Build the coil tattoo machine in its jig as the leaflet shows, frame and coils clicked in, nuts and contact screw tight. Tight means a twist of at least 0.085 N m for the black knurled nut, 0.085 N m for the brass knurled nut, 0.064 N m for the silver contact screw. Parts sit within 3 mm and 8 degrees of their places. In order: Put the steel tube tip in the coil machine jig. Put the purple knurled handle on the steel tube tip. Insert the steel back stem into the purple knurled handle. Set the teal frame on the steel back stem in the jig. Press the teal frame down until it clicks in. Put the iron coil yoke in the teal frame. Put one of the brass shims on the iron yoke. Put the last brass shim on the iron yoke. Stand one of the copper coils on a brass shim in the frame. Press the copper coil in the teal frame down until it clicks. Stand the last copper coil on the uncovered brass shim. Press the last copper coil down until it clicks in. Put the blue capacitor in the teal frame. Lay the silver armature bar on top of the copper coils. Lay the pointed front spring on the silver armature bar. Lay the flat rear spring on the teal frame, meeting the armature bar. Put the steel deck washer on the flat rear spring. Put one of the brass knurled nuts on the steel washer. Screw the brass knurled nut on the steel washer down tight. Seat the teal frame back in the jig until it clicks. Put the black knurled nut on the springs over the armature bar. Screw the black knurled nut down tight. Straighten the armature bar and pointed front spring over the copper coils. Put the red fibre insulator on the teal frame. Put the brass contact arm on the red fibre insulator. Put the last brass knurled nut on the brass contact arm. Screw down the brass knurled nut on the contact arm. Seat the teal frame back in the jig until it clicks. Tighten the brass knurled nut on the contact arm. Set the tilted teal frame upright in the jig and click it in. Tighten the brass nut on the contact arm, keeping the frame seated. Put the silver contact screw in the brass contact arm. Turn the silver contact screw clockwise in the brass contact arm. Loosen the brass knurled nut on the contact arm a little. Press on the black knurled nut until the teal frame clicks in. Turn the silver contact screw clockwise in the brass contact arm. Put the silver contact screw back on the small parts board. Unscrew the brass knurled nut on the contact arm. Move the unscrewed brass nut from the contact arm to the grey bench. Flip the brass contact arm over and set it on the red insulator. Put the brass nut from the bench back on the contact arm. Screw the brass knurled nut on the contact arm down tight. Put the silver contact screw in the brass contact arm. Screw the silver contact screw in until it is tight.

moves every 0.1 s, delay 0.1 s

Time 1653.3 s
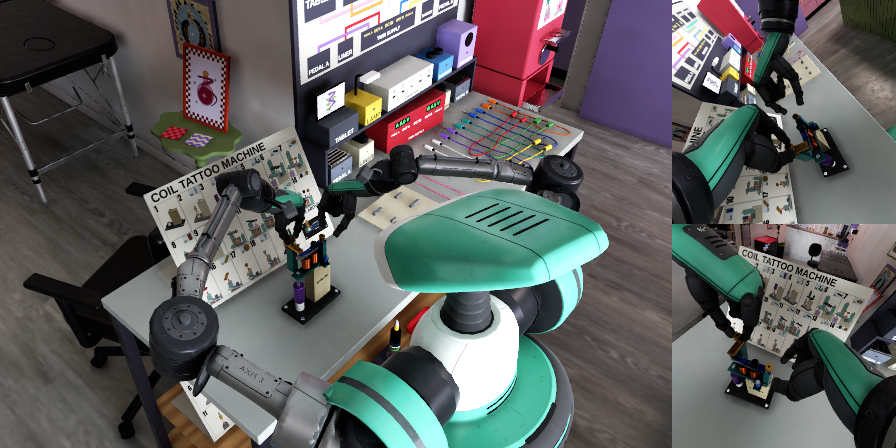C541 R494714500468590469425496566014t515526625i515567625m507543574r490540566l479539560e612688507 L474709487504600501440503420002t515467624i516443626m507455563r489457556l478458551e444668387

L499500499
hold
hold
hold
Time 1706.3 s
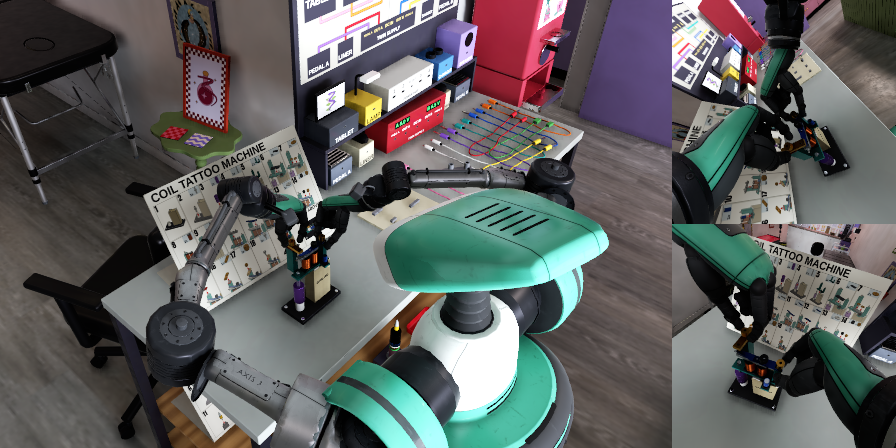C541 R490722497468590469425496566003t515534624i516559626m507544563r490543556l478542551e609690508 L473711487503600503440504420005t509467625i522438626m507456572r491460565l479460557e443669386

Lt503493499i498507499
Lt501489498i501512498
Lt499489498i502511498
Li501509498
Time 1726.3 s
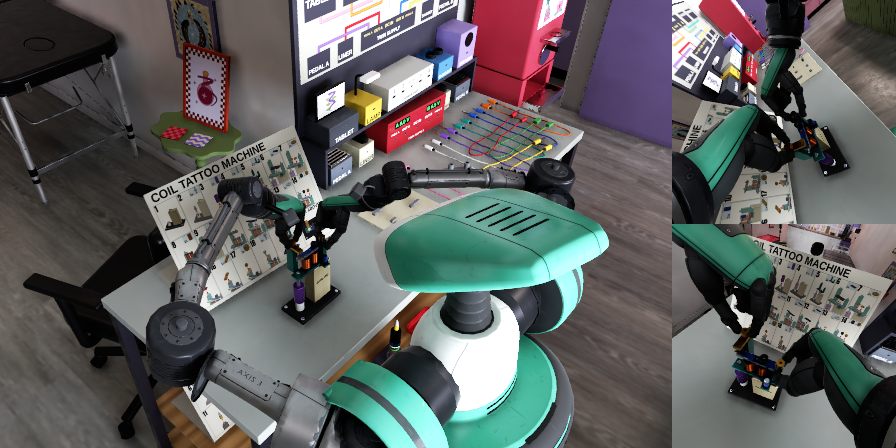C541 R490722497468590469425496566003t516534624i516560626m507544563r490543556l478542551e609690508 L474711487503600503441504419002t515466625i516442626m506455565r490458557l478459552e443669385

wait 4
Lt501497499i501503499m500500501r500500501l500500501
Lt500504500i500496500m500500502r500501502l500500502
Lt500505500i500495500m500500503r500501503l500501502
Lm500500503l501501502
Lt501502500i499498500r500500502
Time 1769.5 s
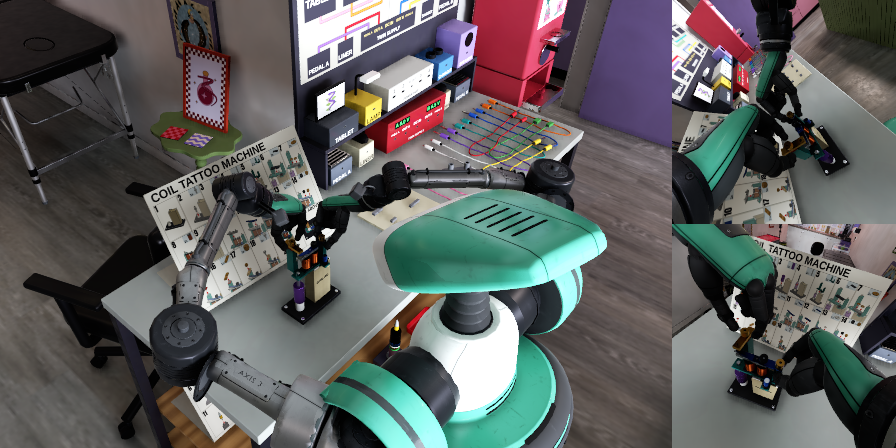C541 R490722497468590469425496566003t516534624i516560626m507544563r490543556l478542551e609691508 L473712487503600502432503427013t515473624i515434626m506456574r490460566l478461559e443674388

L500499500501496500500
L500499499501496500500
L500500499500496500500e500493496
L499500500500496500500e500494497
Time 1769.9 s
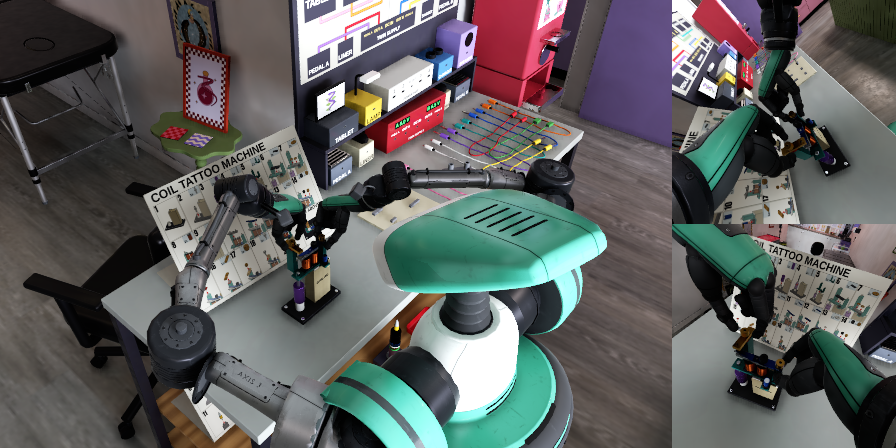C541 R490722497468590469425496566003t516534624i516560626m507544563r490543556l478542551e609691508 L473712487503600503437504423013t515473624i515434626m506456574r490460566l478461559e443672387

L500499500500496500500
L500501499500495500500
L500498500500495500500
L500500499500496500500
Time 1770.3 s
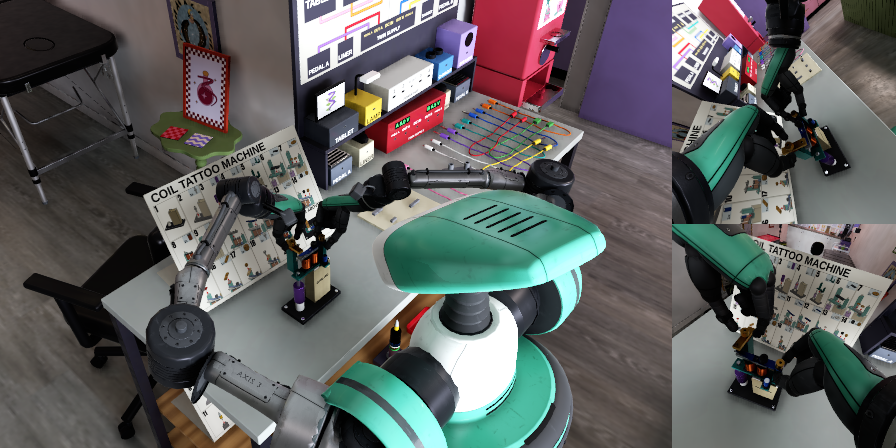C541 R490722497468590469425496566003t516534624i516560626m507544563r490543556l478542551e609691508 L473712487503600503441504419013t515473624i515434626m506456574r490460566l478461559e443671386

L500499499500496500500
L500499499500496500500
L500499500500496500500
L500500499500496500500
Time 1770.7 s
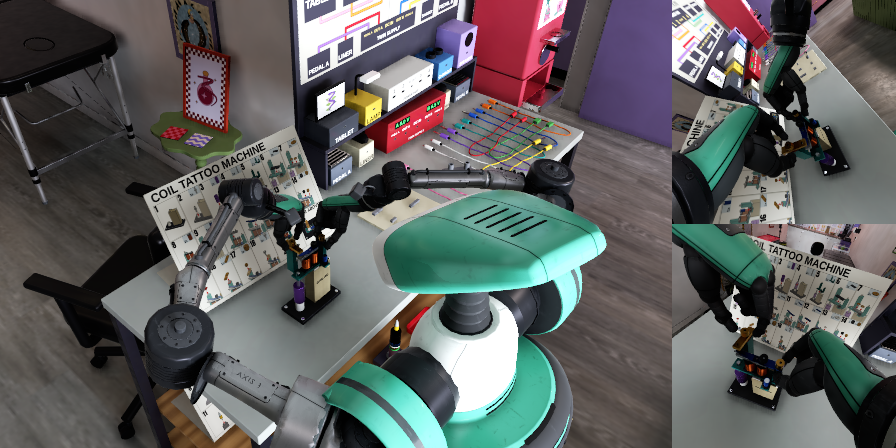C541 R490722497468590469425496566003t516534624i516560626m507544563r490543556l478542551e609691508 L473712487503600503446504416013t515473624i515434626m506456574r490460566l478461559e442670385

L500500499500496500500
L500500499500496500500
L500499500500495500500
L500499500500495500500
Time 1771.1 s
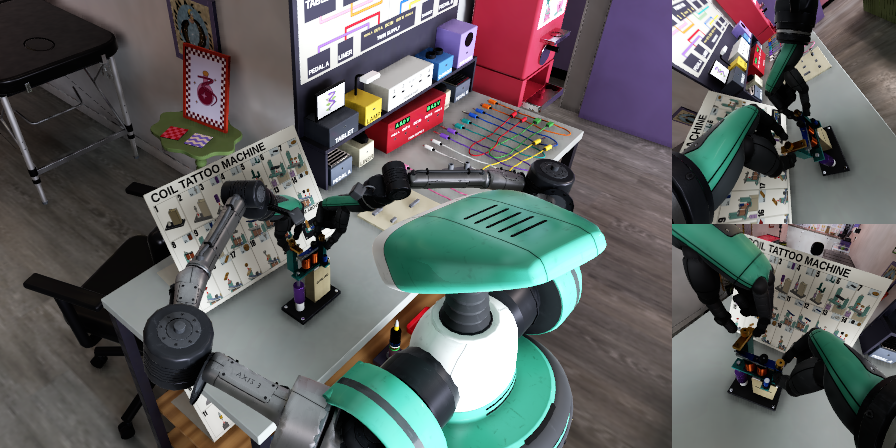C541 R490722497468590469425496566003t516534624i516560626m507544563r490543556l478542551e609691508 L473712487502600503451504413013t515473624i515434626m506456574r490460566l478461559e442669384

L500499500500496500500
L500500499501496500500
L500500499501496500500
L500500499500496500500
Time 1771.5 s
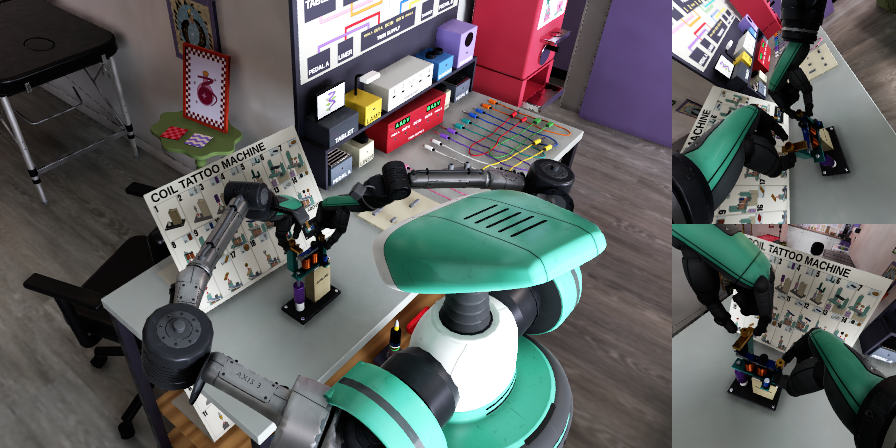C541 R490722497468590469425496566003t516534624i516560626m507544563r490543556l478542551e609691508 L473712487502600504456504410013t515473624i515434626m506456574r490460566l478461559e442668383

hold
L500499500500498501500
hold
L500499500500500500500
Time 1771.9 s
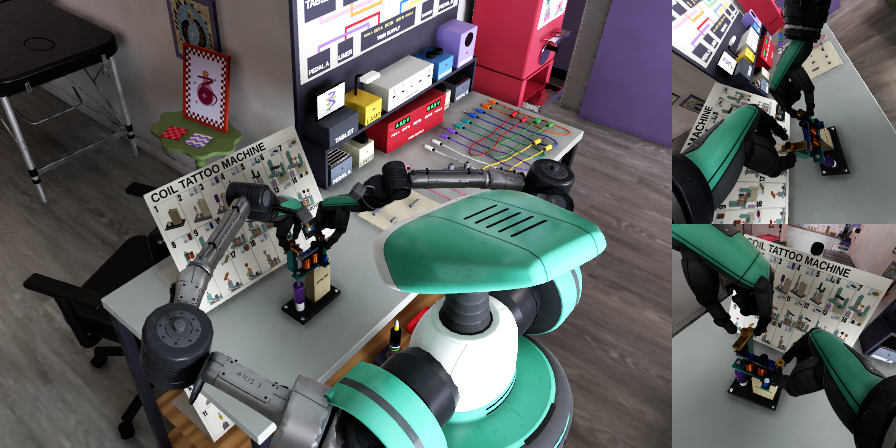C541 R490722497468590469425496566003t516534624i516560626m507544563r490543556l478542551e609691508 L473711487501600504460504409013t515473624i515434626m506456574r490460566l478461559e442666382

hold
hold
L500500499
L501500498
hold
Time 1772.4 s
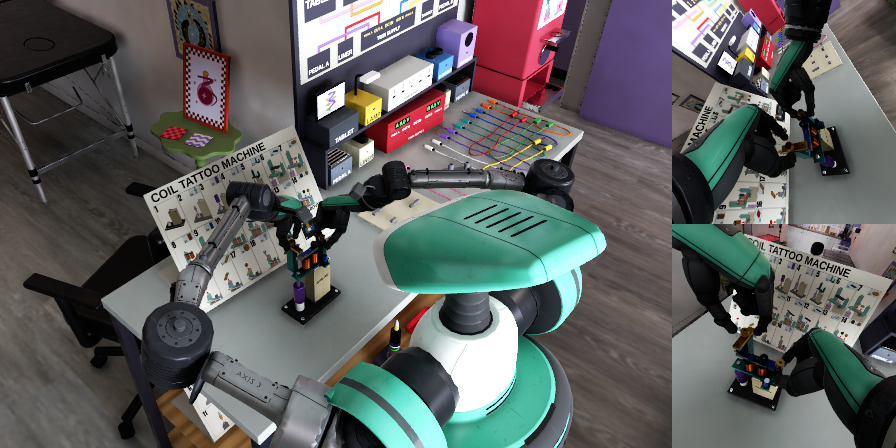C541 R490722497468590469425496566003t516534624i516560626m507544563r490543556l478542551e609691508 L473712487502600503459504409013t515473624i515434626m506456574r490460566l478461559e442667382

L500500499
hold
hold
Lt500496500i501506499
hold
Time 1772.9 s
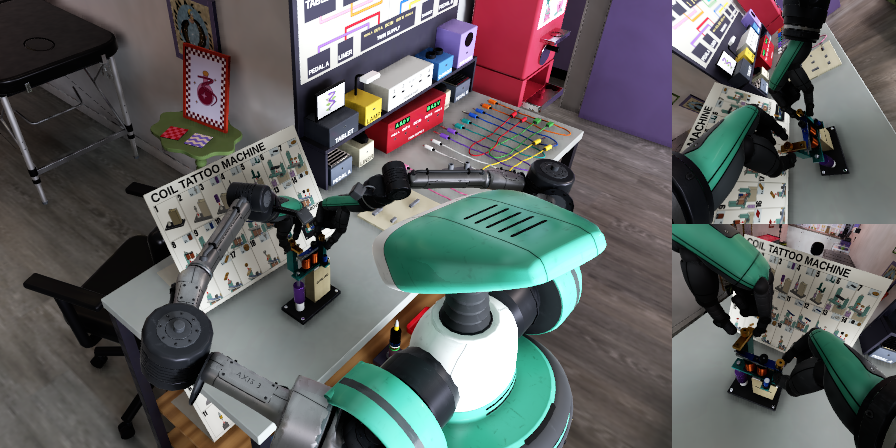C541 R490722497468590469425496566003t516534624i516560626m507544563r490543556l478542551e609691508 L473712487502600503459504409012t515473624i515434626m506456574r490460566l478461559e442667382

Lt499496500i500506500
Lt500497500i500504500
Lt500497500i499500500
Lt500497500i500499500
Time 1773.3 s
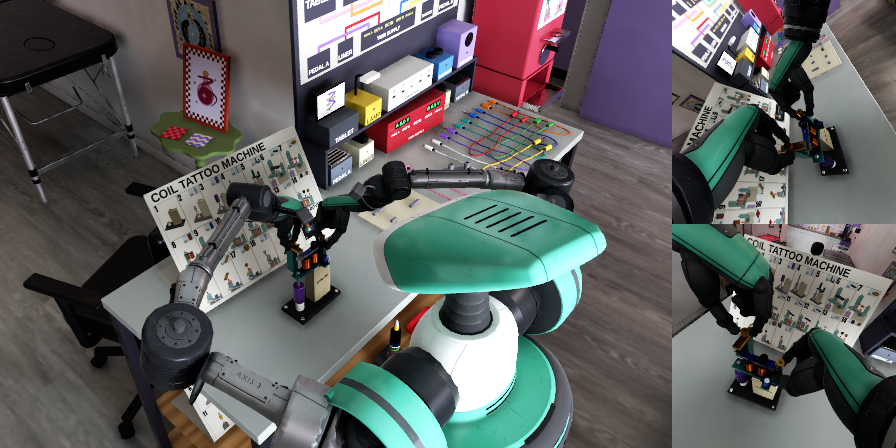C541 R490722497468590469425496566003t516534624i516560626m507544563r490543556l478542551e609691508 L473712487502600503459504409005t515468624i516440626m506456574r490460566l478461559e442667382

Lt500496500
Lt500499500i500502500
Lt500496498i501507498m500500498r500500499l500500499
Lt500496498m500500497r500500497l501500497
Lm500500497
Lt501495499i501505499m500500497r500500497
Lm500500497r500499498l500499498
Lm500500497r500499498
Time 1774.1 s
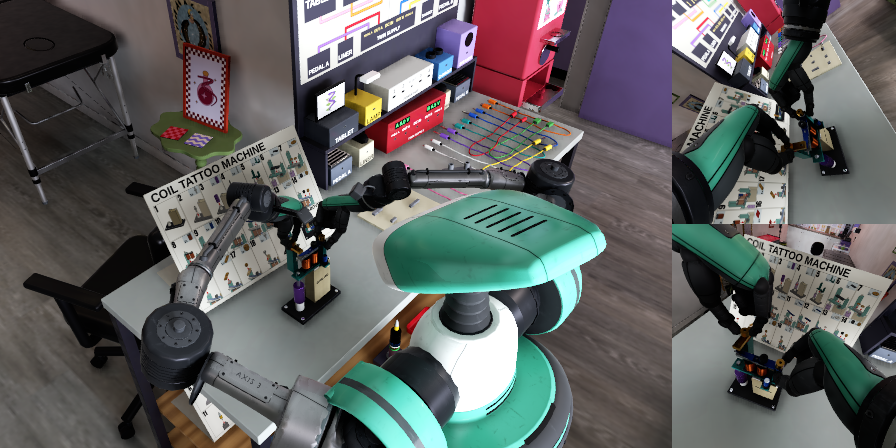C541 R490722497468590469425496566003t516534624i516560626m507544563r490543556l478542551e609691508 L473712487502600503459504409003t515466624i516441625m506456571r490460563l479461556e442667382

Lm500500497r500499498l500499498
Li501506498r500499498
Lm500500498
Lt501495499
Lr500499499l500500499
Lt501491497i501509497
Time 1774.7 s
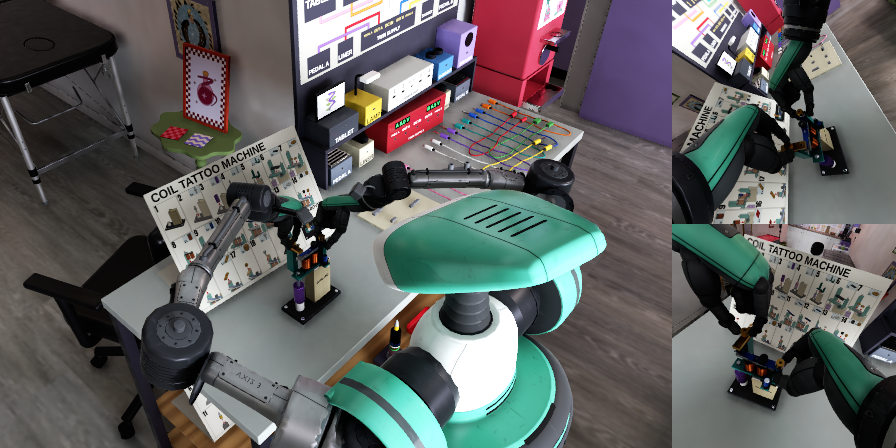C541 R490722497468590469425496566003t516534624i516560626m507544563r490543556l478542551e609691508 L473712487502600503459504409003t515466624i516441625m507456567r490458559l478459554e442667382

Lt502480493i503519492
Lt504469486i506530485m500500499
Lt505466483i507534481m500500498r499500499l500499499
Lt506466482i507534481m500500497r499499498
Lt506465482i507535480l500499498
Lt507462478i509538476m500499498r500499498
Lt506461477i509540474
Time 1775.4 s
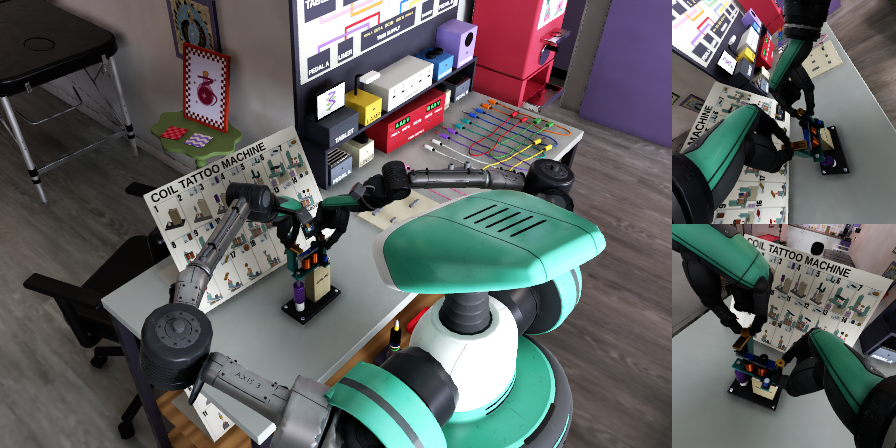C541 R490722497469590469425497566003t516534624i516560626m507544563r490543556l478542551e609691508 L473712487502600503460504409000t515463623i516442625m507456564r489457557l478458552e442667382

hold
hold
L500499499
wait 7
Lt504472486i506531484
Lt501491497i502510497
Lt500501500i500499500
L500500499t500501500i500499500
Rt501518494 Lt500501499i500499499
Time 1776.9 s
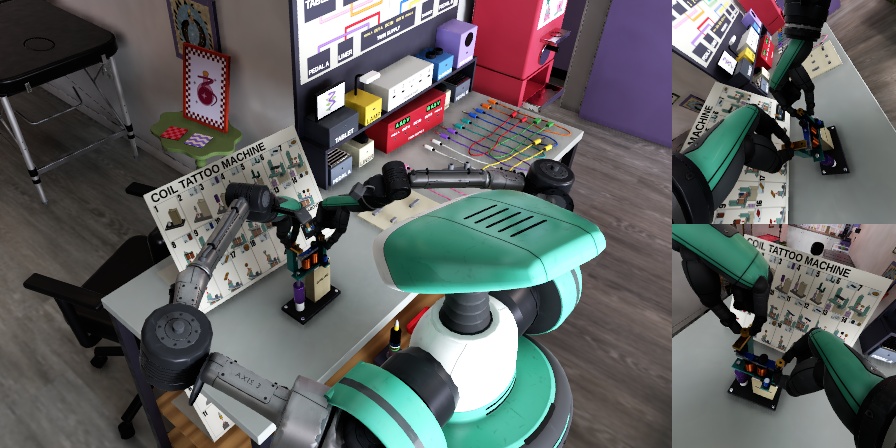C541 R490722497468590469425496566003t516534624i516560626m507544563r490543556l478542551e609691508 L473712487502600503459504409002t515464623i516440626m507455563r490457556l478458551e442667382

Lt500501499i500499499
Lt500506500i499495500m500500502r500501502l500501501
Lt500507501i499494500m500502504r500502503l501502503
Li499496500m500502508r500503504l501502506
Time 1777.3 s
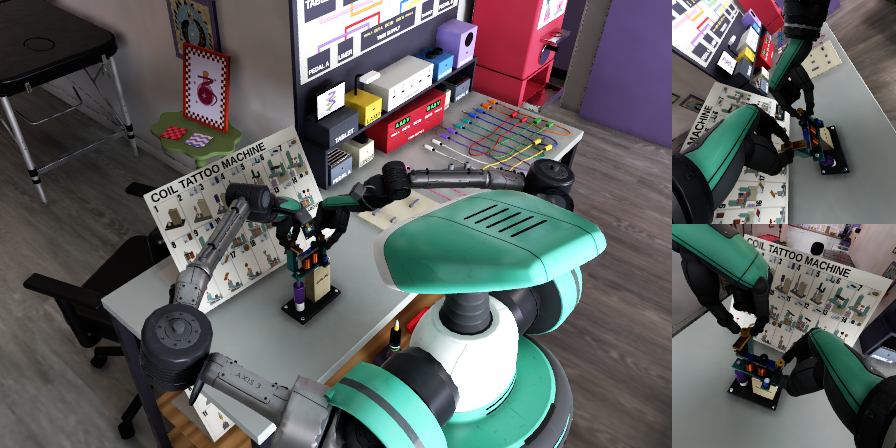C541 R490722497468590469425496566003t516534624i516560626m507544563r490543556l478542551e609691508 L473712487502600503459504409006t515467623i516437625m507455563r490457556l478458551e442667382

Li500499500m500501504r500501506l500500504
Li500501500m500500502r500500504l500500503
Lm500500502r500500502l500500502
Lr500500502
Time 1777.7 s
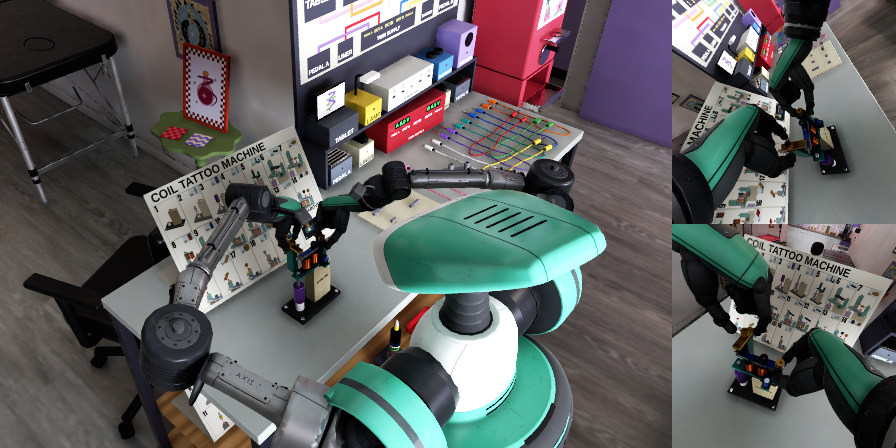C541 R490722497468590469425496566003t516534624i516560626m507544563r490543556l478542551e609691508 L473712487502600503459504409013t515472624i515433625m507457569r490459563l478460556e442667382

Lr500500502l500500502
L501499500m499500502r500500502l501500501
L504498500m499500502r500500502
L505497500m500500502l501501501
L503498500m500499502
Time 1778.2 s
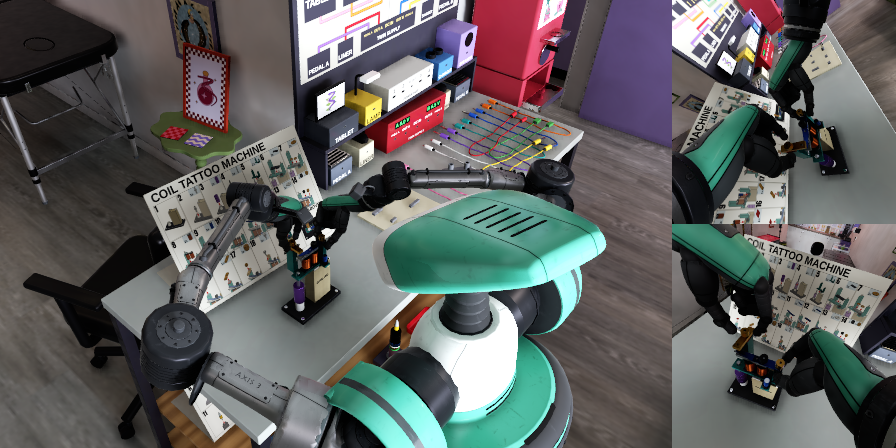C541 R490722497468590469425496566003t516534624i516560626m507544563r490543556l478542551e609691508 L474711487502600503459504409012t515473624i515434625m506457573r490460566l479460559e442667382

hold
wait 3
L499501499
hold
hold
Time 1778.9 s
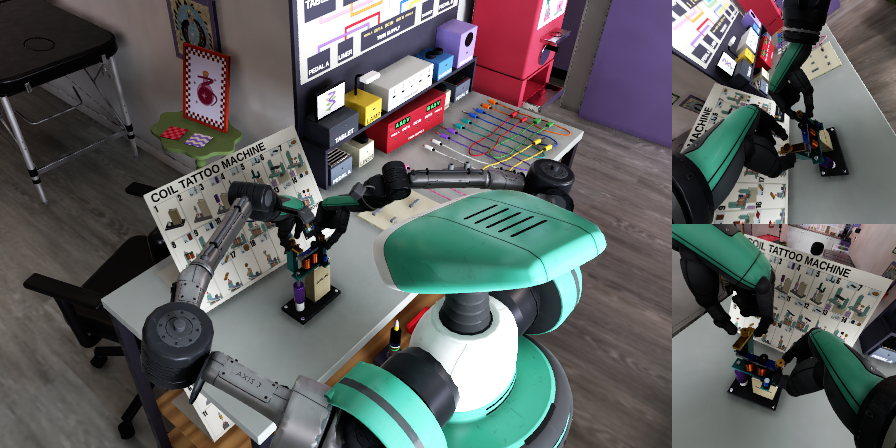C541 R490722497468590469425496566003t516534624i516560626m507544563r490543556l478542551e609691508 L474712487502600503459504409013t515473624i515434625m506456574r490460566l479461560e442667382

hold
L499499500
hold
hold
hold
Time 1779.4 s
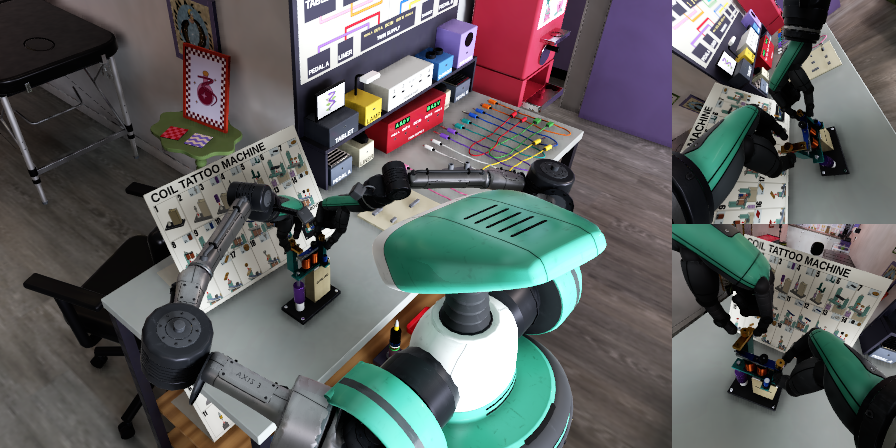C541 R490722497468590469425496566003t516534624i516560626m507544563r490543556l478542551e609691508 L473712487502600503459504409013t515473624i515434625m506456574r490460566l479461560e442667382

Lt500497500i500504500
L500500499
Lt500497500i500504500
Lt500497500i500504500
Li501504500
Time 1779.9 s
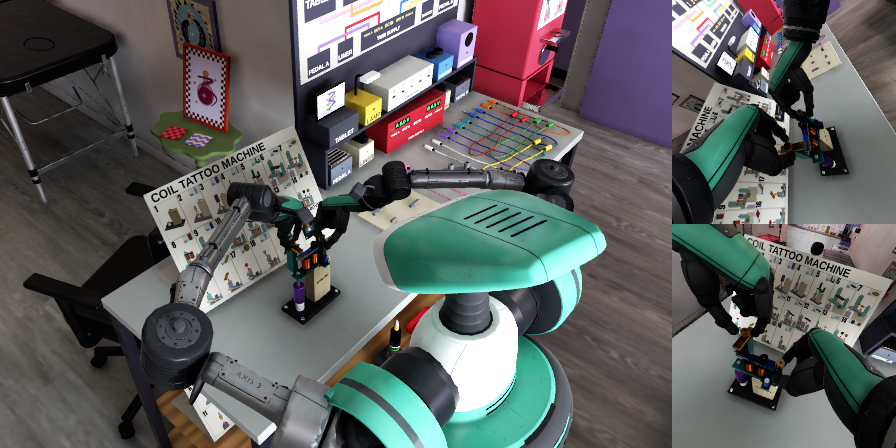C541 R490722497468590469425496566003t516534624i516560626m507544563r490543556l478542551e609691508 L473712487502600503459504409007t515469624i515438625m506456574r490460566l479461560e442667382

Lt500497500i501504500
Lt500497500i501504500
Li499500500
Lt500499500i500503499
Lt500495498i501507497m500500498r500500498l500500498
Lt500493498i501509497m500500497r500500497l501500497
Lt500493498i501509497m500500497
Li501508498m500500497r500500497l501499497
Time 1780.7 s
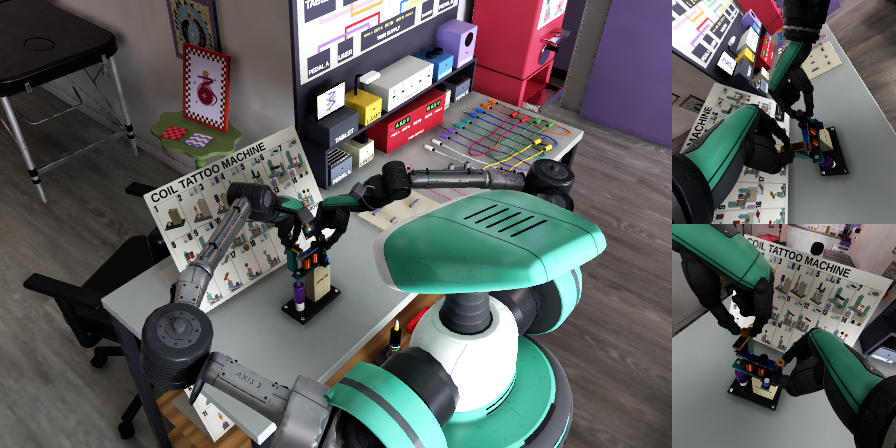C541 R490722497468590469425496566003t516534624i516560626m507544563r490543556l478542551e609691508 L474712487502600503459504409003t515466624i516442625m506456572r490460564l479461557e442667382

Lt501493498m500500497r500500497
Lm500500497l500500498
Lm500500497r500500497l500500498
hold
Lm500500497r500499497l500499498
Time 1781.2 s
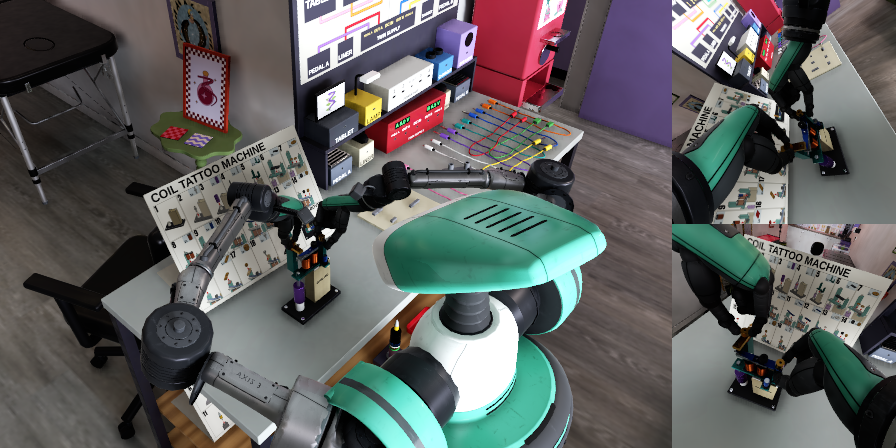C541 R490722497468590469425496566003t516534624i516560626m507544563r490543556l478542551e609691508 L474712487502600503459504409003t515466624i516442625m506456567r490460559l479460554e442667382

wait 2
Lm500500497r500499498l500499498
hold
L499499499
Lr499499499
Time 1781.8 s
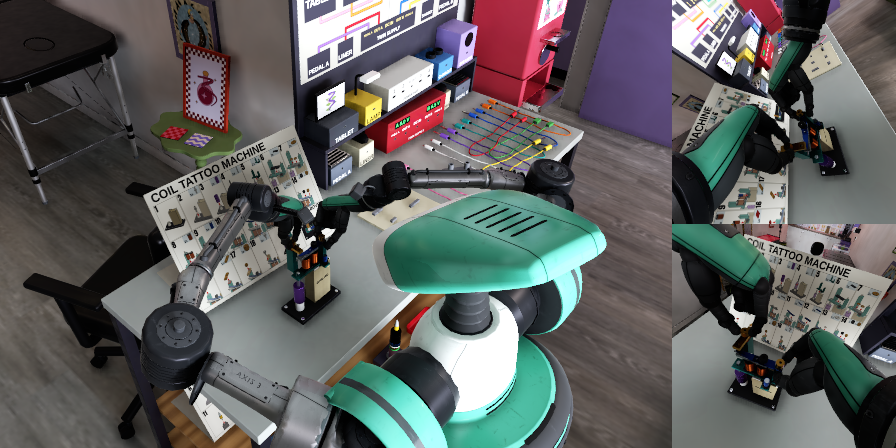C541 R490722497468590469425496566003t516534624i516560626m507544563r490543556l478542551e609691508 L473712487502600503459504409003t515466624i516442625m506455563r490458556l478459551e442667382

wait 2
Lt501483494i503519492m500500501r500500501l500500501
Lt504469486i507532483m500500502r500500502l500500502
Lt506460478i509540474m500500501r500500501l500500501
hold
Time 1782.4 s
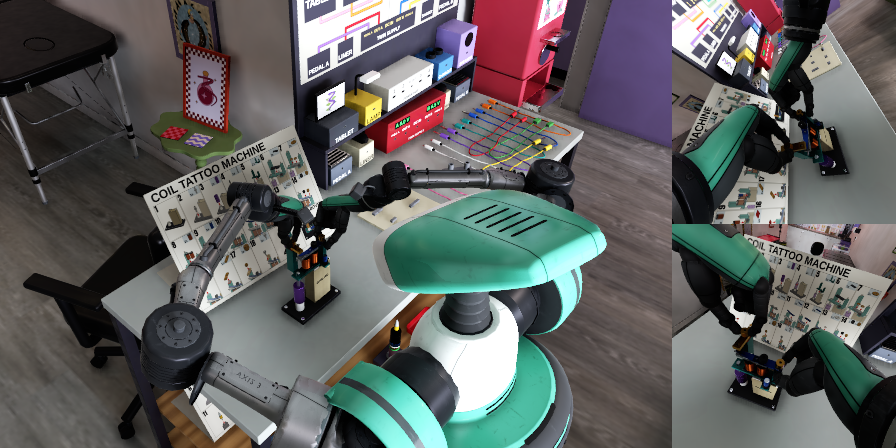C541 R490722497468590469425496566003t516534624i516560626m507544563r490543556l478542551e609691508 L473712487502600503459504409001t514465623i516443625m506456564r490458557l478458552e442667382

Lt507460477i509540473m500499499r500499499l501500499
hold
Lt506467483i507535480m500499498r500499498
Lt505474489i505529486m500500498r500499498l500499498
Lt505480492i504523490m500500498
L500499499500503500500t504479491i504524489
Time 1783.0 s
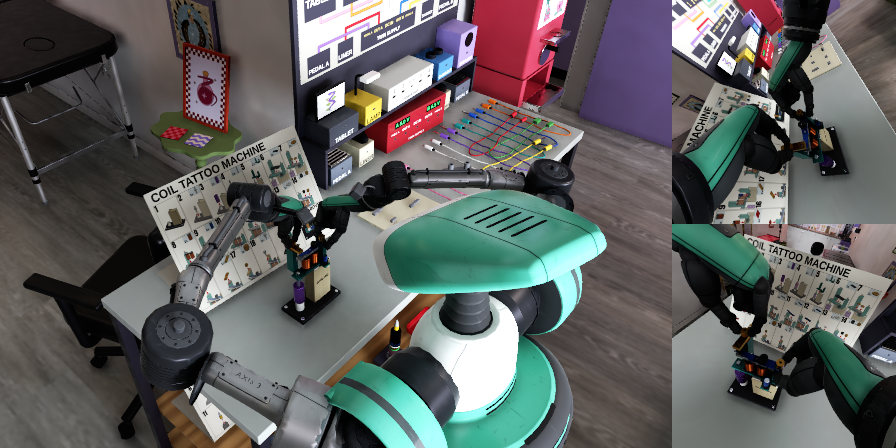C541 R490722497468590469425496566003t516534624i516560626m507544563r490543556l478542551e609691508 L473712487502600503459504409001t514464623i516442625m507455562r490457555l478458550e442667382

L500499499500509500500t504480492i504523490
L499500499500511500500t504475490i505527487m500500501l500500501
Lt503482493i504521491
L500499499500502500500
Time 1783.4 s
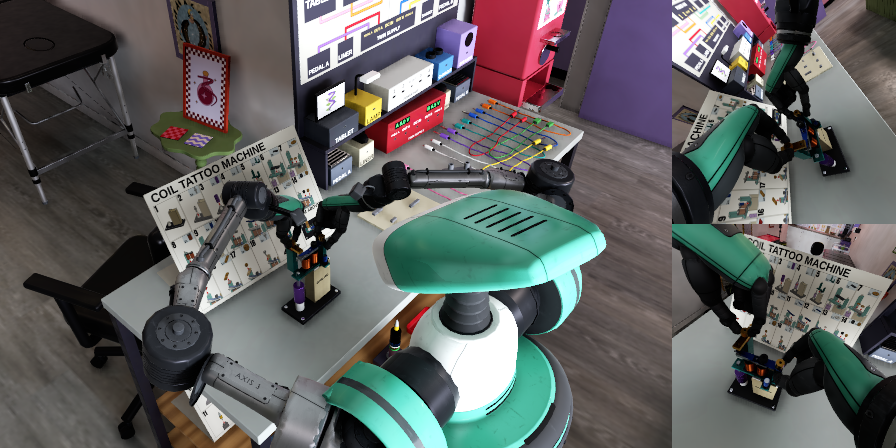C541 R490722497468590469425496566003t516534624i516560626m507544563r490543556l478542551e609691508 L473712487502600503450504414001t516464623i516442625m507455562r490456555l478457550e442669383

Lt503478491i505525488r500500501
Lt503473488i506529485
L500499499500501500500t502480493i504523490
L500499499500506500500t503478491i505525488
L500499499500511500500t502482493i503521491
L500500499500509500500t502478491i503525488
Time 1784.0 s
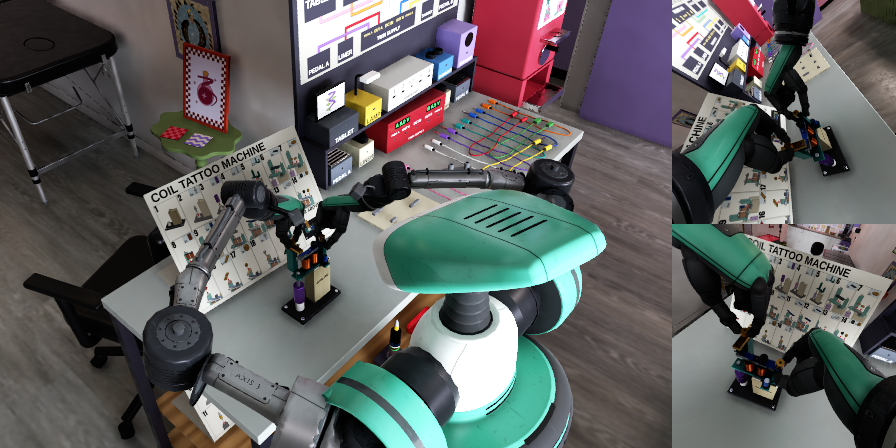C541 R490722497468590469425496566003t516534624i516560626m507544563r490543556l478542551e609691508 L473712487502600503447504415001t516464624i517442625m507455562r490456556l478457551e442670384

Lt501482494i502521491
Lt503477491i500523489l501501500
L498499500500500500500t505473488i503528486
Lt506468485i505531483
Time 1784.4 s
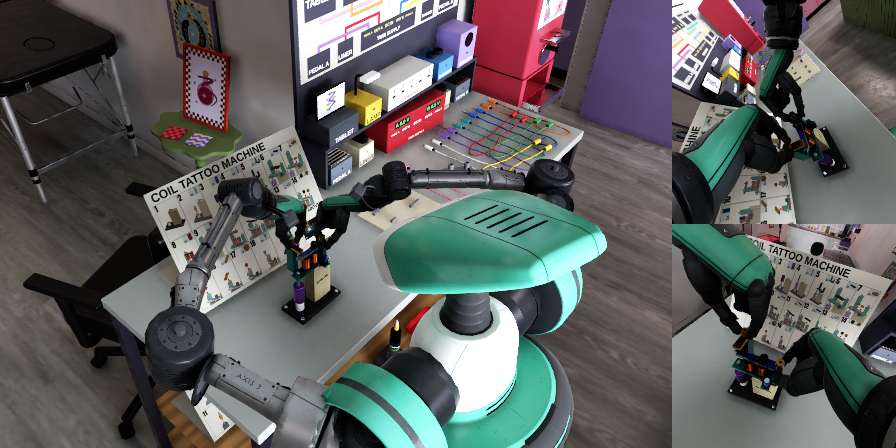C541 R490722497468590469425496566002t516535624i516560626m507544563r490543556l478542551e609691508 L474712486503600503440504420001t515465624i517444625m507454562r490456556l478458551e442672386

Lt506465482i507534480
L497500500t500470482i507534478
Lt498477486i507532479
hold
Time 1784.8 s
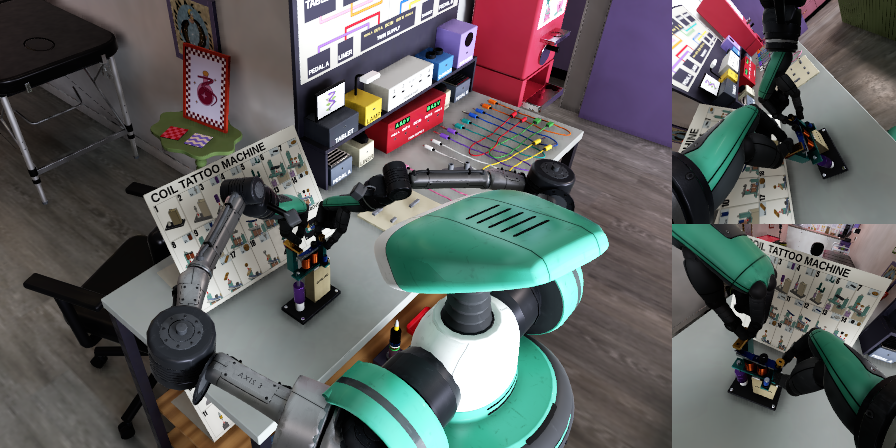C541 R491722497468589469425496566002t516535624i516561626m507545563r490543556l478542551e609691508 L475712487503600503440504420000t523451619i517449623m507454562r490456556l478458551e442672386

hold
Lt498477486i507533479
Lt497484491i506527484m500501502r500501501l500500501
Lt493501500i502509496m500503504r500502504l501502503
Lt490519505i498489502m500503507r500501506l501502505
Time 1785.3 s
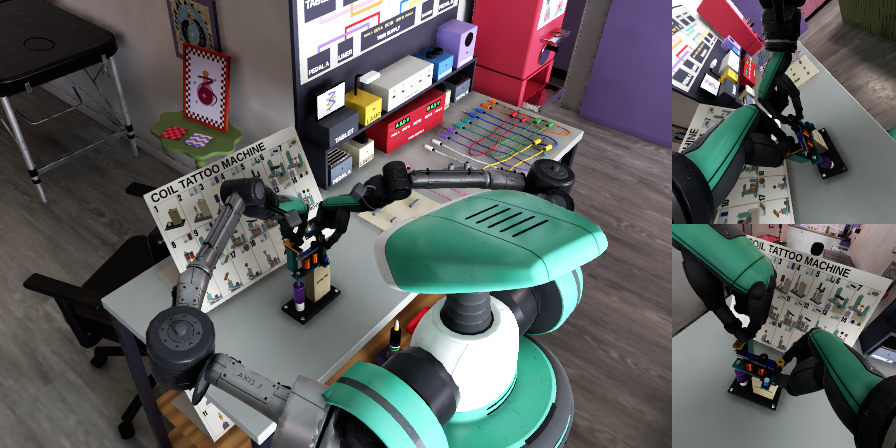C541 R491722497468589469425496566002t516535624i516560626m507544563r490543556l478542551e609691508 L475712486503600503440504420000t526450619i517449624m507455563r490457557l478458551e442672386

Lt490523505i497484503m500501506r500502508l501502507
L496500500500500500500t492520504m500500504
Lt494513501i498492501m500500502
Lt498504500i499497500m500500502r500500502l500500502
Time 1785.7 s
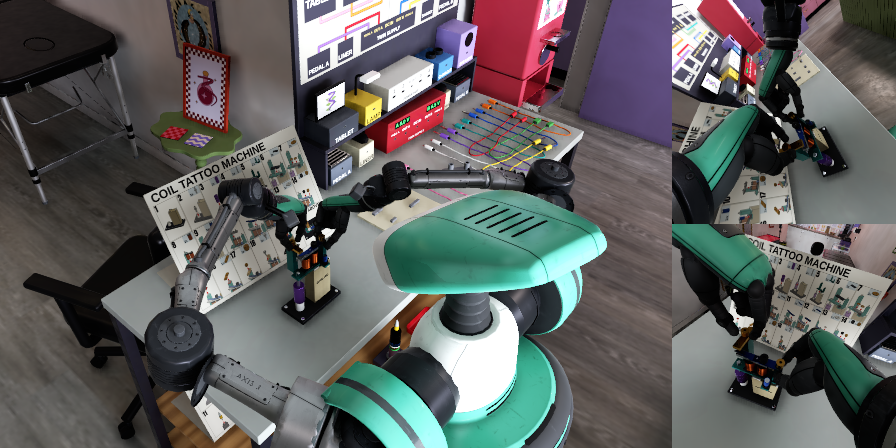C541 R490722497468590469425496566002t515535624i516560626m507544563r490543556l478542551e609691508 L474712486503600503440504420009t517470624i515435626m507457570r490459565l479461558e442672385

Lt499500500m500500502r500500501l500500501
Lm500500502
Lm499500502
Lm499499502
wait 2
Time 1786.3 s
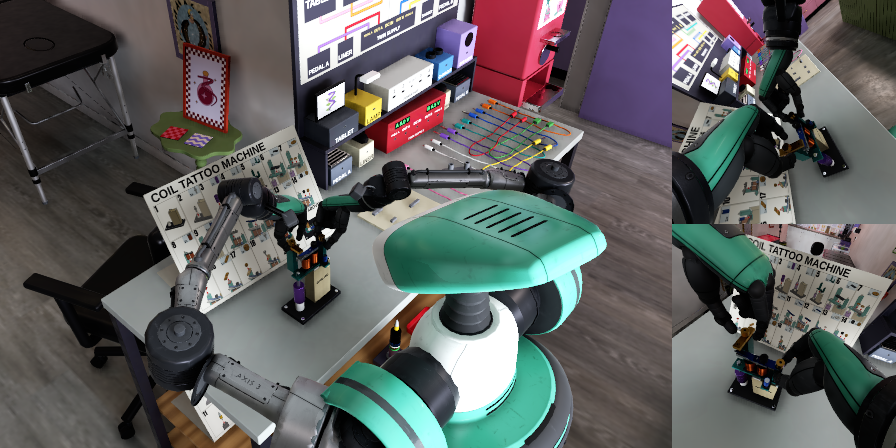C541 R490722497468590469425496566002t515535624i516560626m507544563r490543556l478542551e609691508 L474712486503600503440504420014t515473624i514432626m506457574r490460566l479461560e442672386

L498499500500498500500
L497499500500496500500
L497499500500495500500
L498499500500496500500
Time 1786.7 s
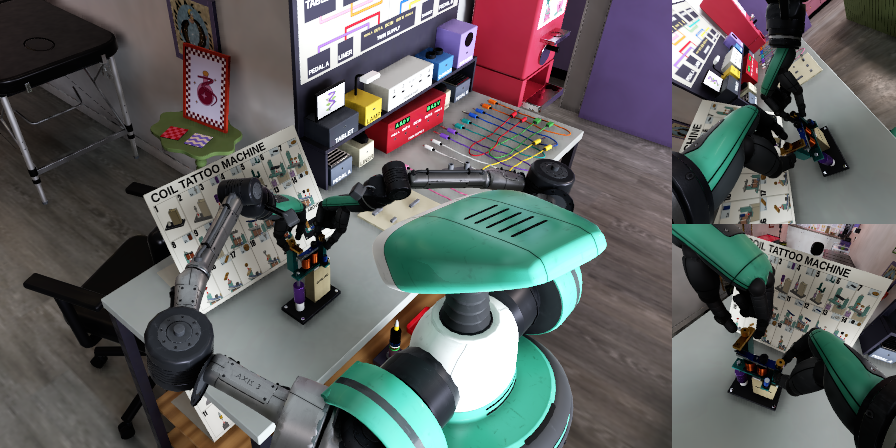C541 R490722497468590469425496566002t515535624i516560626m507544563r490543556l478542551e609691508 L473712487503600503442504418014t515473624i514432626m506457574r490460566l479461560e442672385

L499500500500496500500t500499501
L499500500500496500500
L499500500500496501500
L500499500500496500500
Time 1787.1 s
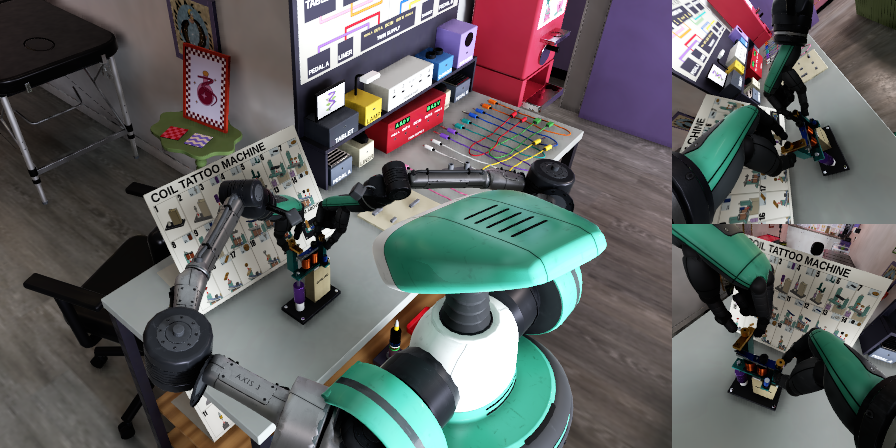C541 R490722497468590469425496566002t515535624i516560626m507544563r490543556l478542551e609691508 L473712487503600503447504415013t515472625i514432626m506457574r490460566l479461560e442671384

L500500500500496500500
L499500500500496500500
L499499500500496500500
L500499500501496500500
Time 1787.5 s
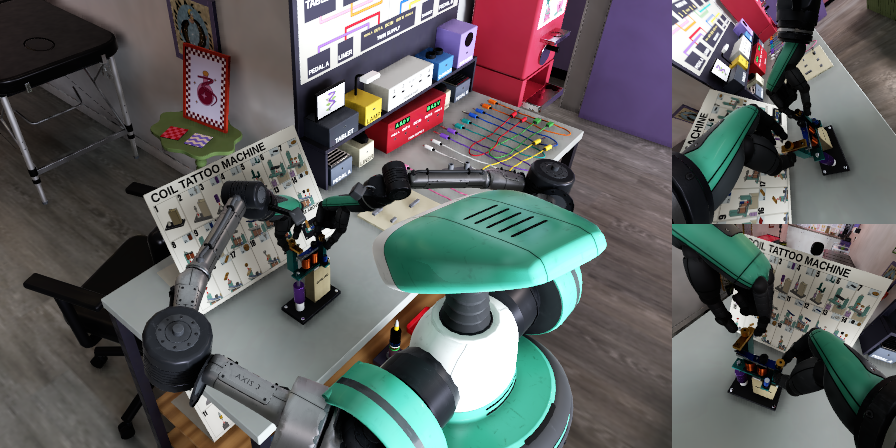C541 R490722497468590469425496566002t515535624i516560626m507544563r490543556l478542551e609691508 L473712487502600503452504412013t515472625i514432626m506457574r490460566l479461560e442670384

L500500500500496500500
L499500499500496500500
L499500500500496500500
L499499500500496500500
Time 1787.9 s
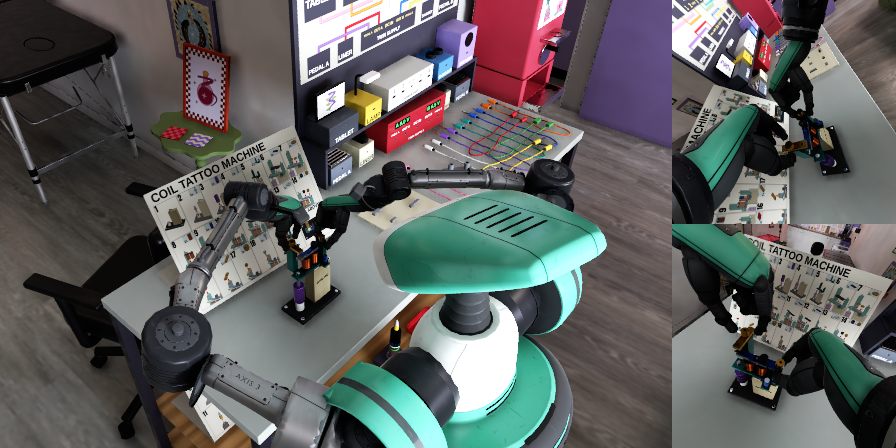C541 R490722497468590469425496566002t515535624i516560626m507544563r490543556l478542551e609691508 L473711487502600503457504410013t515472625i514432626m506457574r490460566l479461560e442669383

Li500501500
hold
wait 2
L501501499
L502501499
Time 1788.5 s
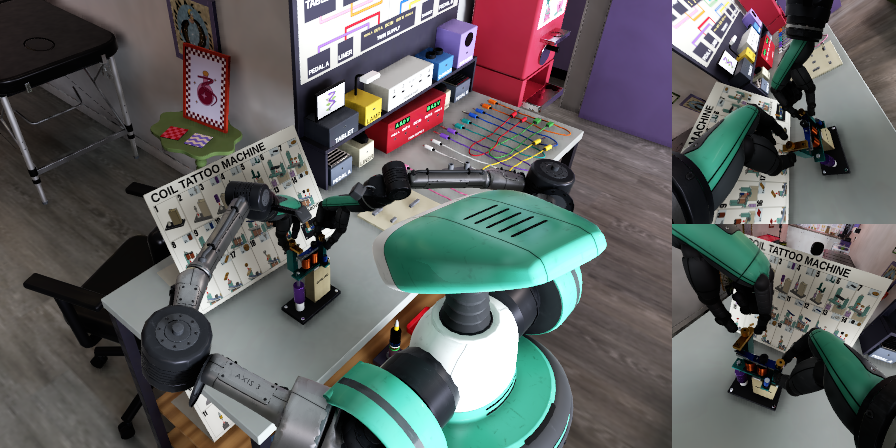C541 R490722497468590469425496566002t515535624i516560626m507544563r490543556l478542551e609691508 L473711487502600503460504409013t515472625i515433627m506457574r490460566l479461560e442668383

hold
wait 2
L500500499
L501500499
hold
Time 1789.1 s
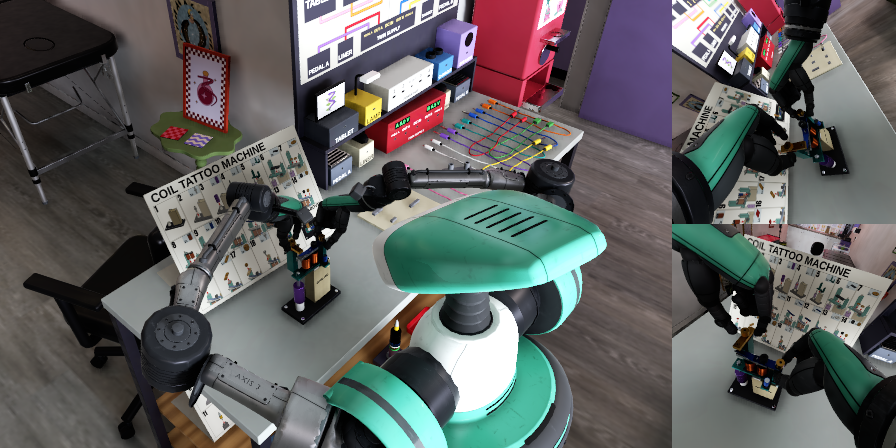C541 R490722497468590469425496566002t515535624i516560626m507544563r490543556l478542551e609691508 L473712487502600503460504409013t515472625i515433627m506457574r490460566l479461560e442668382

hold
hold
Lt500494500i501509500
hold
Lt500494500i501509500
